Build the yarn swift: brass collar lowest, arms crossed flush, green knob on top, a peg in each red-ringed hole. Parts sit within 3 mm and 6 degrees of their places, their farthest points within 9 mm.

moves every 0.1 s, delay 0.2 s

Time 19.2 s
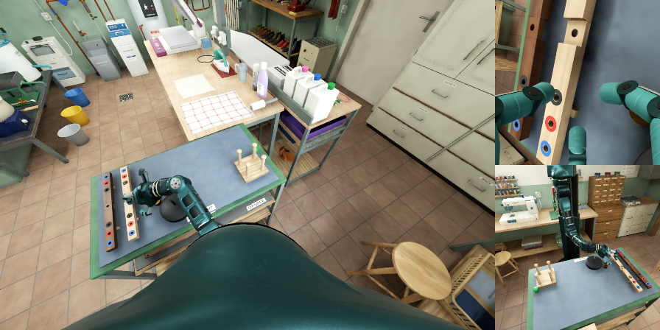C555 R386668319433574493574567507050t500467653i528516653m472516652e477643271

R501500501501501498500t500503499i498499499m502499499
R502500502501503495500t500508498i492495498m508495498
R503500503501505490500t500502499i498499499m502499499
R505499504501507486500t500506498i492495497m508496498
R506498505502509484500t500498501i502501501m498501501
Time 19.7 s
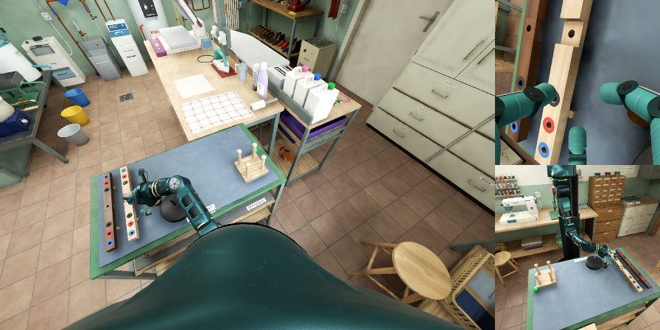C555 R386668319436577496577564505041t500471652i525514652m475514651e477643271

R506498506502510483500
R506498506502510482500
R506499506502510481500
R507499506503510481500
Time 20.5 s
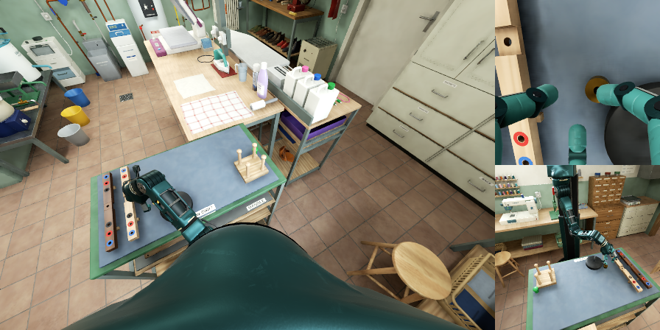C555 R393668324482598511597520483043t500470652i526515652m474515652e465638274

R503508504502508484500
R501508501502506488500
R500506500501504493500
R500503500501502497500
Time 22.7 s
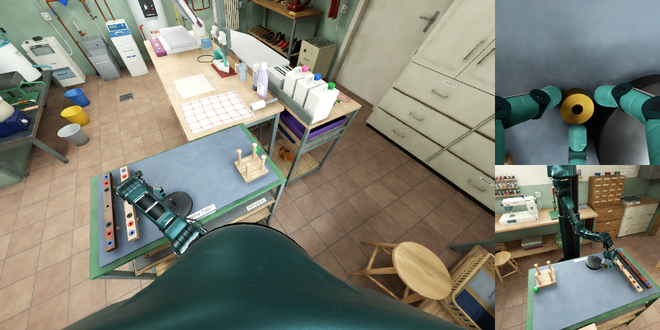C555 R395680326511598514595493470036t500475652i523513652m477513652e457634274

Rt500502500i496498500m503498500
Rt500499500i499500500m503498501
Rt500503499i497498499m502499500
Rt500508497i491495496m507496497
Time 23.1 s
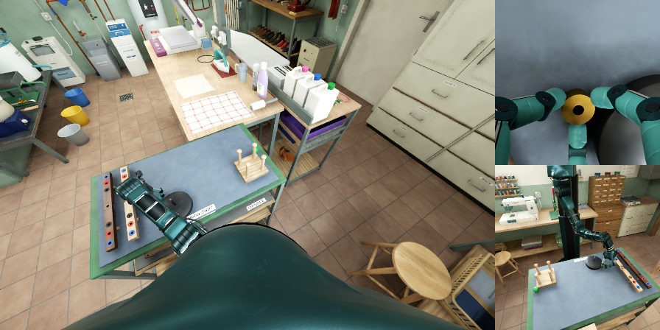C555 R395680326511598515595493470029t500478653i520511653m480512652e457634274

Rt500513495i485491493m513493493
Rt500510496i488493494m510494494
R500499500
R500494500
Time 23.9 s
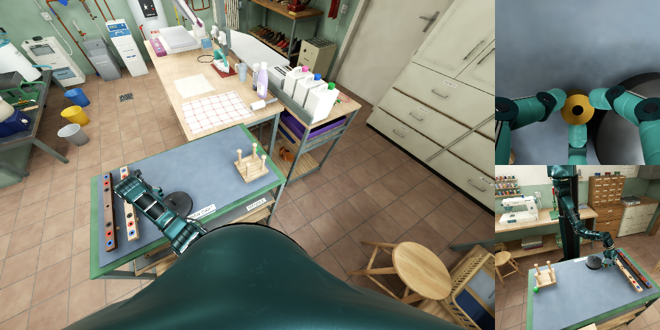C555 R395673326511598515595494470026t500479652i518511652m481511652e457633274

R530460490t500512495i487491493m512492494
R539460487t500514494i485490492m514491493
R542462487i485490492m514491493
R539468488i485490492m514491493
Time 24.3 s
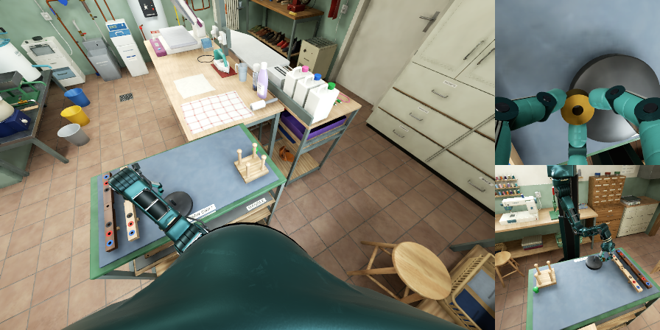C555 R406659322511598515595494469026t500480652i518511652m481511652e461636274

R533476489i485490492m513491493
R523490493
R513502496
hold
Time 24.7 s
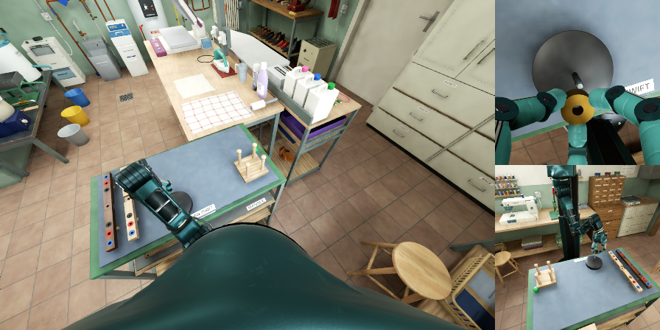C555 R420650318511598515595494469026t500480652i518511652m481511651e465638273

R501502500
Ri485490492m513491493
Ri485490492m513491493
R500500500i485490492m513491493
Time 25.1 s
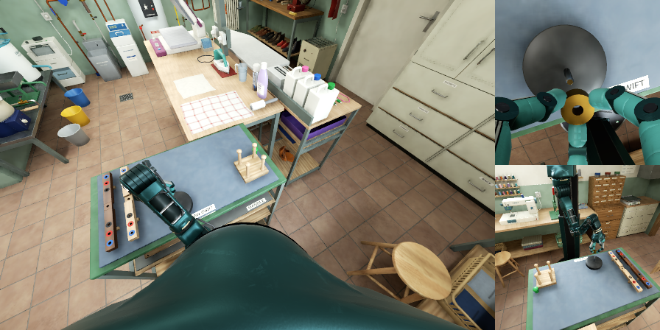C555 R420651318511598514595493469026t500480652i518511652m481511651e466639273

R499503502i485490492m513491493
R499507504500500501500i485490492m513491493
R498513507500500503500i486490492m513491493
R497516508501500504500i486490492m513491493
R498515505i486490492m513491493
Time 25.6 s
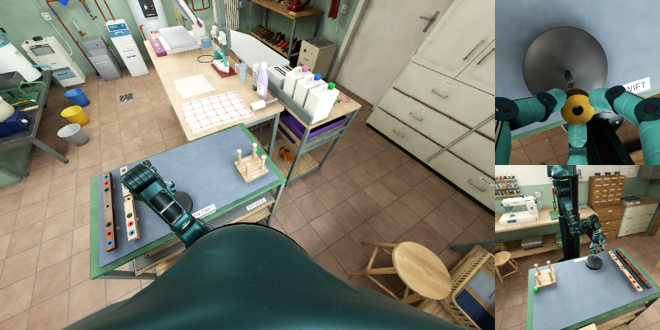C555 R420653319511598514595494469026t500480652i518511652m481511651e467639272

R499511502i486490492m513491493
R500508500i486490492m513491493
R500506500i486490492m513491493
R500504500i486490492m513491493
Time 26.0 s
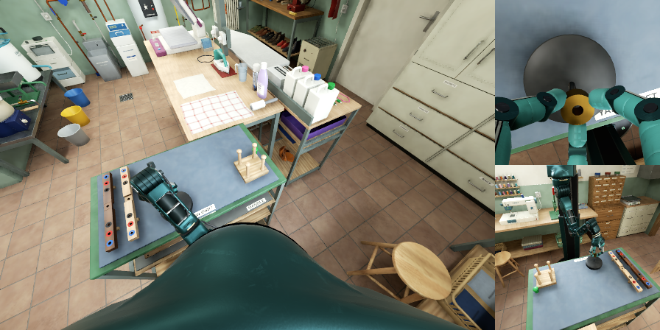C555 R419659321508599515595497469026t500480652i518510652m481511651e470641270

Ri486490492m513491493
Ri486489492m513490493
Ri486489492m513490493
R500500500i486489492m513490493
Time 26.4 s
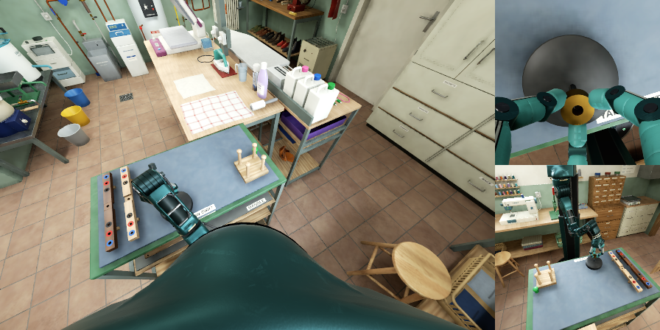C555 R419660321508599515595497469026t500480652i518510652m481511651e470641270

R500505500i486489492m513490493
R500510500i486489492m513490493
R501516500i486489492m513490493
R500519500i486489492m513490493
R500521500499500501500i487489492m513490493
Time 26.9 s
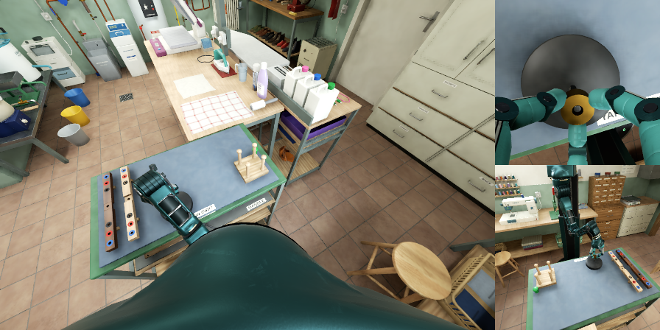C555 R419664321508599515595497469026t500480652i518510652m481511651e472642269

R500520500i487489492m513490493
R500515500i487489492m513490493
R500510500i487489493m513490493
Ri487489493m513490493
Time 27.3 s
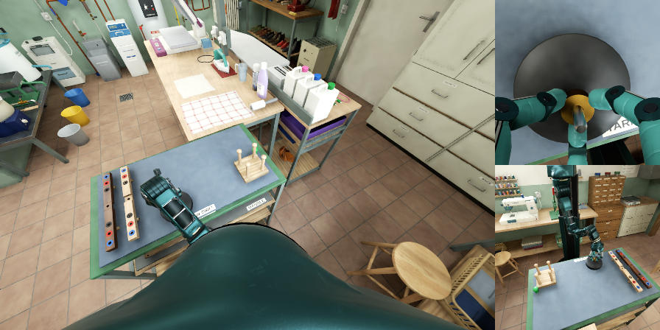C555 R419672321507599514595498469026t500480652i518510652m481511651e474644267

R500501500i487489493m512490493
Ri487489493m512490493
Ri487489493m512490493
Rt500510496i490491495m509492495
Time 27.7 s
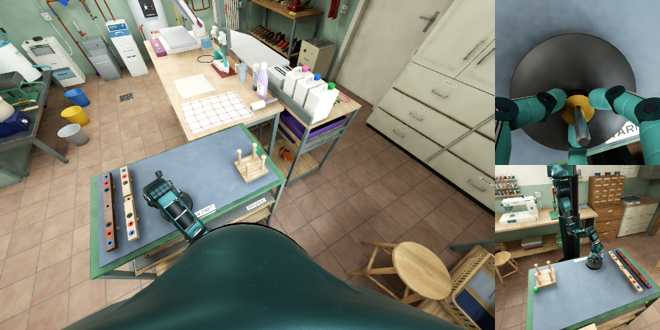C555 R419673321507599514595498469026t500479652i518511652m481511651e475644266

R500500500t500503499i496497499m503497499
R500498500t500499500i501500500m499500500
R500494500t500499500m499501500
R500488500t500499500i502501500m498501500
R500475500t500498500m498501500
R498466500t500494500i505503500m495503500
R488465500t500488499i510506500m490506500
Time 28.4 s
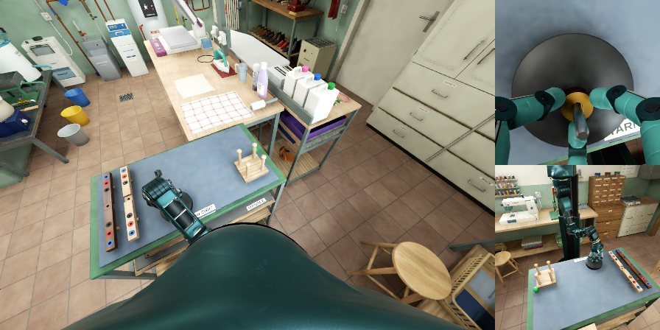C555 R419667321507599514595498469030t500477653i520512652m479512652e473643268

R476473500500501501500t500484499i514508500m486508500
R460488500500501503500t500482500i516509500m483510501
R449501500500501504500t500482500i517510500m483510500
R443507499500501505500t500483500i516509500m484509500
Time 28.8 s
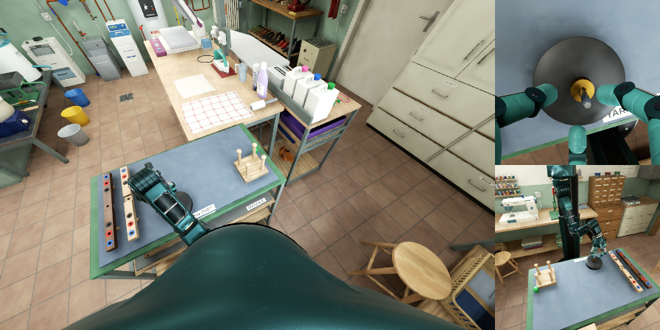C555 R410656321505599515595500468061t500461652i533519652m466520652e464638272

R442508499500501505500m490506500
R442508499501501506500m495503500
R442509500501501506500
R445510500501501506500
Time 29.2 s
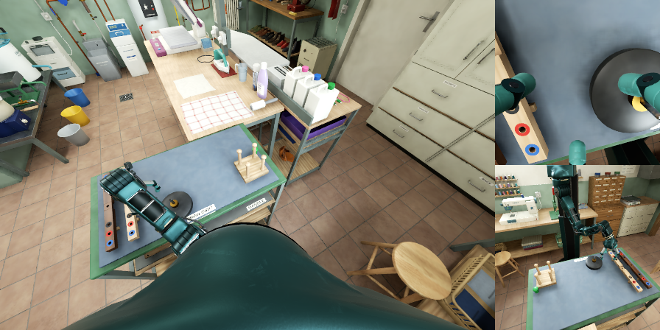C555 R389659321500599514594504467094t500445652i547527653m452528652e453631274

R451510500500501505500
R467512499500501504500
R483512500
R495509500501500502500
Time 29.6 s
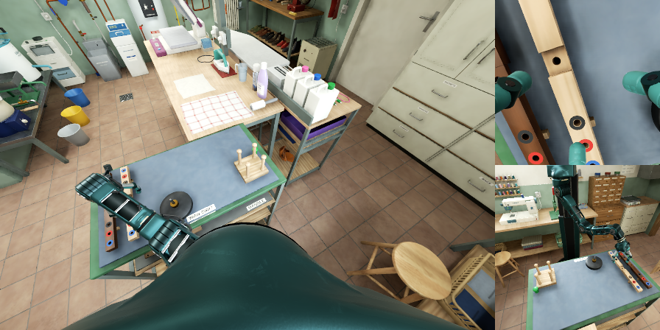C555 R368663321494599515593510466096t500444652i548528652m451528652e443623275

hold
R501501500
hold
hold
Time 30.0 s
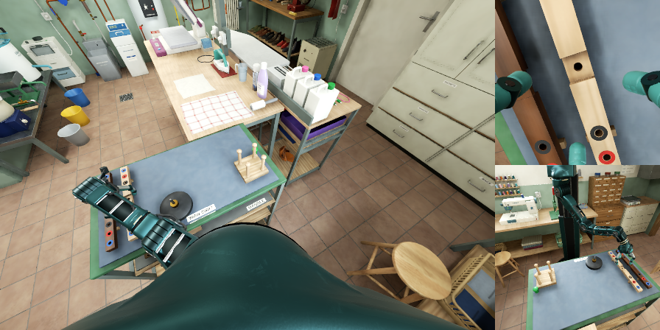C555 R365666321492599515593512466096t500444652i548528652m451528652e443623275

hold
R501505500
R501510500
R501518500
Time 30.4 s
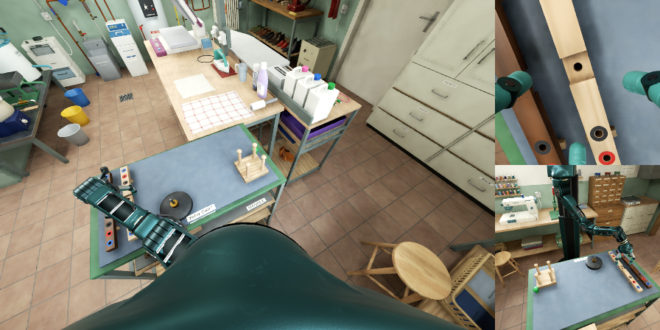C555 R365666321492598516593513466096t500444652i548528652m451528652e443623275

R500523500
R500522500
R500515500
R500507500
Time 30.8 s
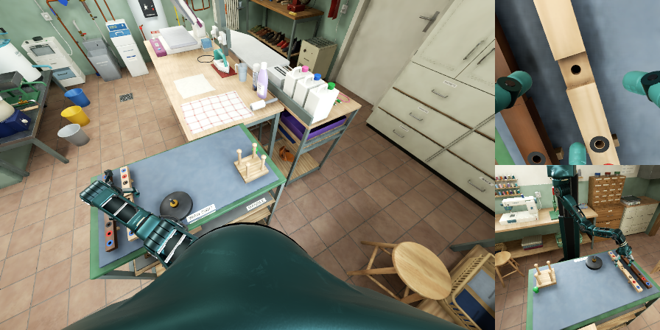C555 R365675321493599515593512466096t500444652i548528652m451528652e444624274

hold
hold
hold
Rt500518500i488493500m507496500
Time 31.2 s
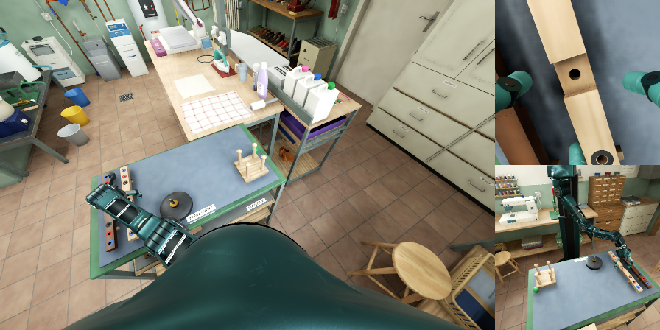C555 R365676321492598516593513466096t500444652i548528652m451528652e444624274

Rt500515502i494497503
Rt500515501i494497503
Rt500514501i494497503
Rt500515499i492495501
Rt500514499i490494501
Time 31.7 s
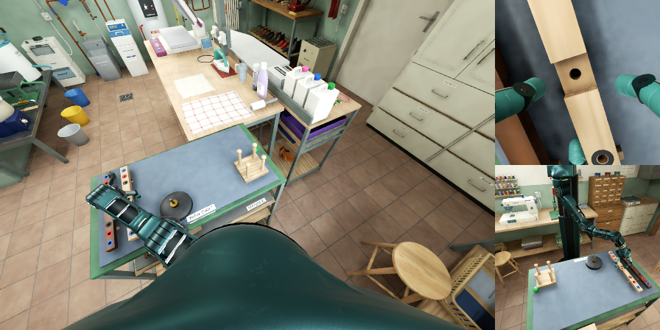C555 R365676321492598515593513466073t500462654i541524655m458524653e444624274

Ri490494500
Ri490494500
Ri489494499
Ri489494499
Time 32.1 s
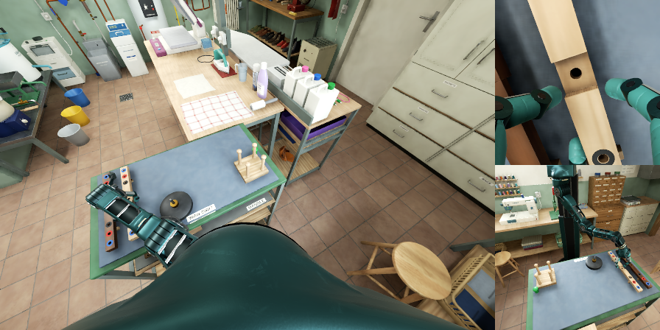C555 R365676321492598515593513466056t500476653i531518656m458524653e444624274

Ri488493498
Ri487493496
R500499500t500502499m502499500
R500495500t500503499m504498500
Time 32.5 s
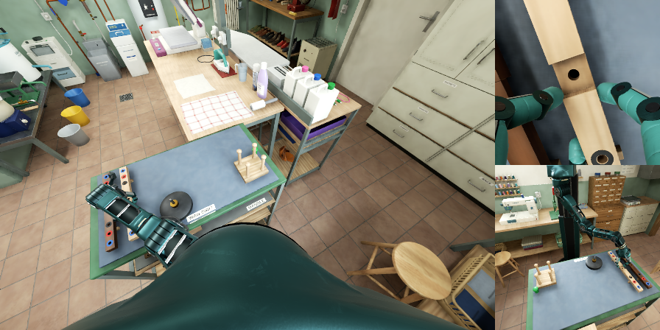C555 R365676321492598516593513466052t500475653i525514657m457525653e444624274

R502490500500499501500t500505498m505497500
R511485499500496501500t500507497m506497499
R523483497500493500500
R536479496500489500500
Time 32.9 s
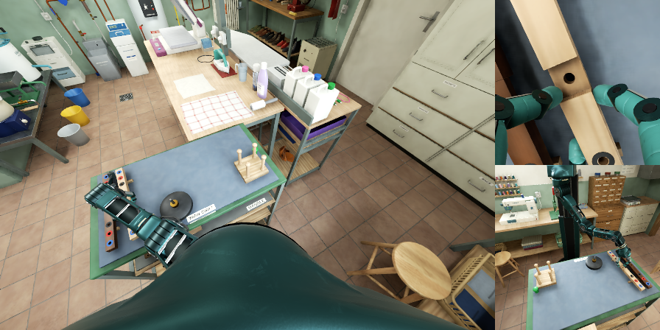C555 R366674321492598515593513467050t500475653i522513656m458524653e446625274

R547478495500486500500
R552478494500483500500
R553479494500483499500
R553478494500483499500
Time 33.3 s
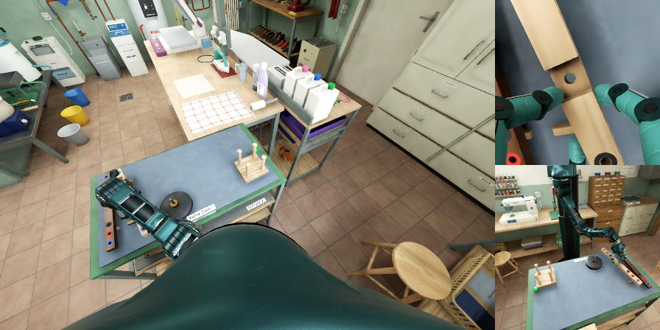C555 R384665318488598514598514486048t500476652i523513656m461523652e458635273

R553479494499483499500
R553479494499483499500
R553479494500483499500
R550481494500484499500
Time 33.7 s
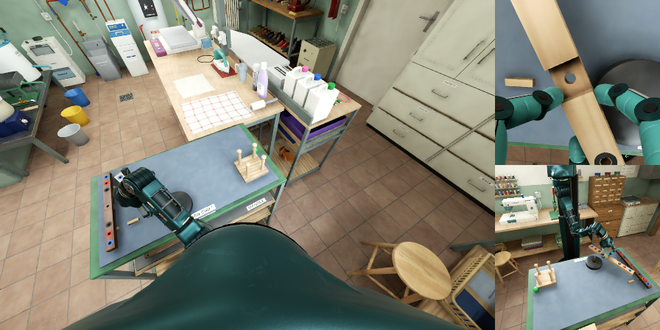C555 R403657316486598511599513507048t500476652i523513656m461523652e469640273

R544485495499486499500
R530494497499490499500
R516502499499494499500
R506504499499497500500
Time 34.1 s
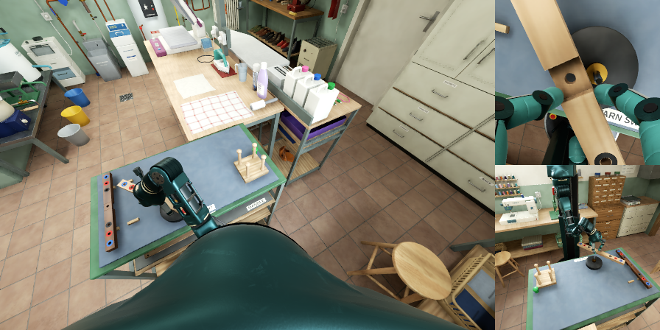C555 R421650313484598508595513527048t500476652i523513656m461523652e476641275

R502502500
R500500500500500500500
hold
R500500501
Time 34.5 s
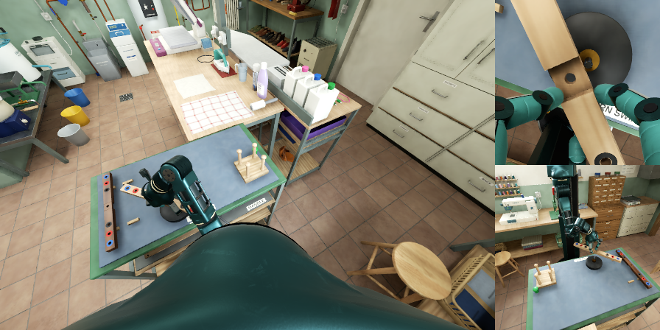C555 R424651313484598507594513531048t500476652i523513656m461523652e477642274

R502504506501500501500
R503509511501500502500
R504513511501500502500
R504515509501500502500
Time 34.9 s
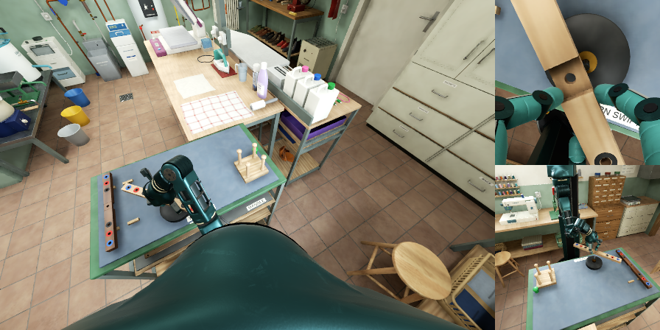C555 R425653315483598508594514531048t500476652i523513656m461523652e478642274

R503513505
R501509502
R500504500
R500502500t500501500m497502501
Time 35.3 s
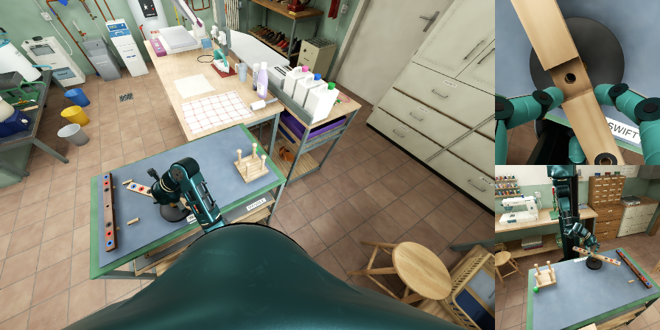C555 R426659317481598508594515531048t500476652i523513656m461523652e481643273

Rt500502500m494503501
Rm492504501
R500500500t500504500m493504501
R500505499t500504499m497502500
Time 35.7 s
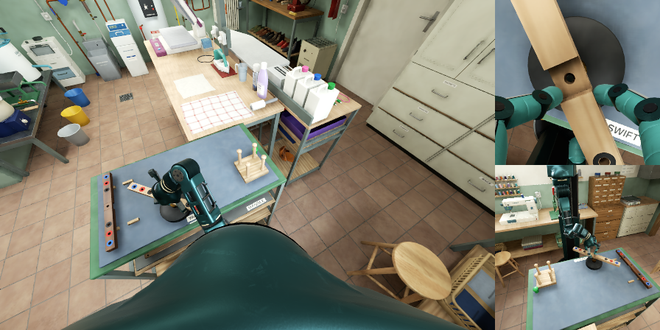C555 R426659318481598509594515531050t500476653i521512655m456525653e481643272

R500511499m503498500
R500518498
R501523498499500499500t500498501
R501526499t500495502m503498500
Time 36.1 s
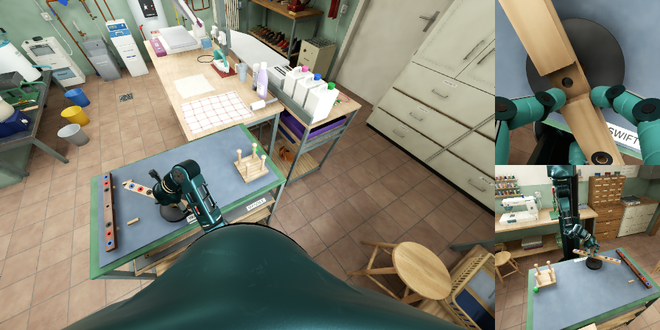C555 R424661319479597510593517532048t500479651i521512655m455526653e481644272

R501528499t500497501m503498499
Rt500497502m504498500
hold
hold
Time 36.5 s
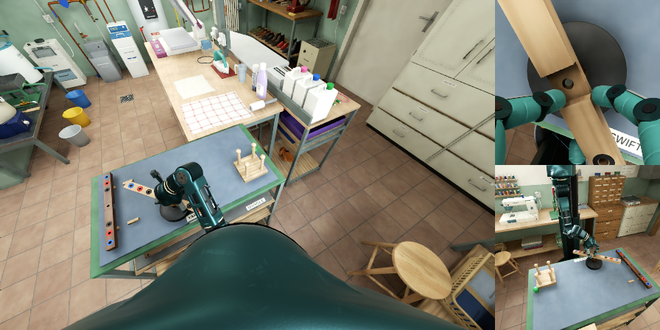C555 R424662319476596511593520532047t500478649i521512655m457525653e481645271

R501524499495500493500
R501521499494500492500
R500519500493500492500
R500517500494500492500
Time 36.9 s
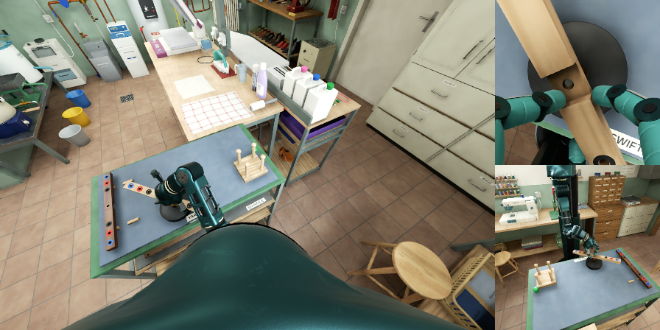C555 R424662319476597508593520532047t500478649i521512655m458524653e481644272

R500514500494500493500
R500512500494500493500
R500510500494500493500
R500508500495501494500
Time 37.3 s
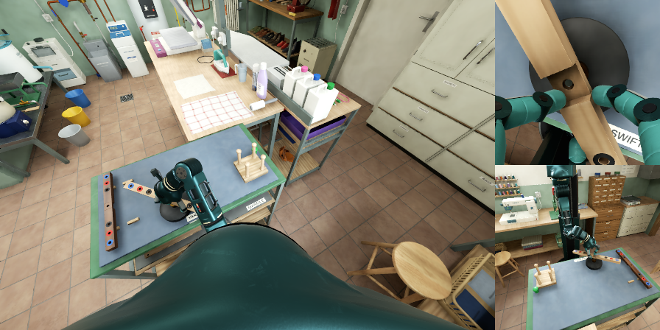C555 R424661319479598502593519531047t500479650i521512655m458524653e480643274

R500506500495500495500
R500504500495500496500
R500502500495500496500
R499500500496500496500
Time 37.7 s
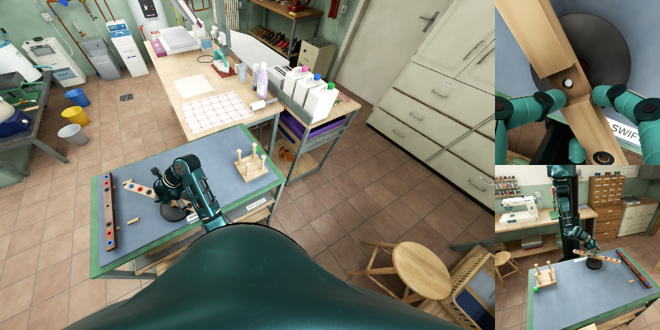C555 R425661319482598497594518530047t500479651i521512655m458524653e479642277

R499498500496500497500
R499497499497500498500
R500498499498500499500
R500499499
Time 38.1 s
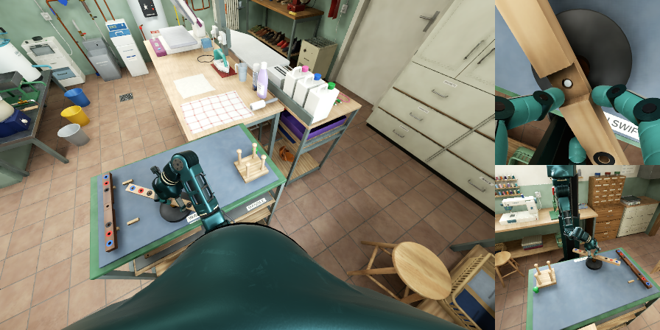C555 R425660318485599492595516528048t500476652i521512655m458524653e478640279

hold
hold
hold
R500500499499500500500
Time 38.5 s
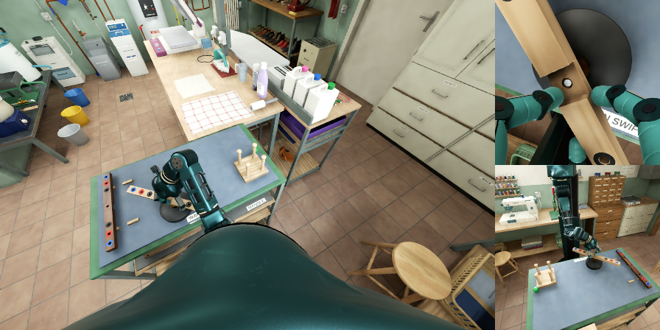C555 R425660318486599491595516528048t500476652i520512655m458524653e478640279

R500500500498500501500
hold
R500500500498500501500
hold
R500500500498499500500
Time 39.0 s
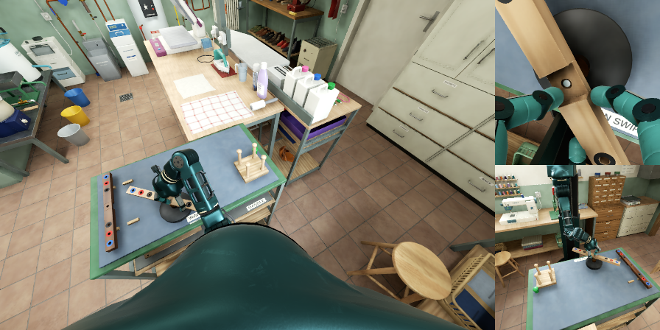C555 R425660318485598489595518528047t500476652i520512655m458524653e478640280

hold
R500500500499500501500
R500499500498500501500
R500499500498500501500
